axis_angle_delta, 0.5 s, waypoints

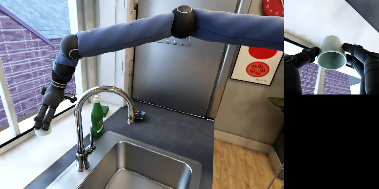R 1095 136 136, 32 20 -93, -52 86 1, 56, tips 0 -40 176, 15 34 177, -15 42 178. Camera 506 546 570, 32 -85 -41, -92 -39 8

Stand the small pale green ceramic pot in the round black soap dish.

position: 0.1 0.0 5.2; gripper: 4.1; thumb: 0.0 2.8 -0.8; index: 0.0 -1.4 -0.3; middle: 0.0 -2.7 -0.6
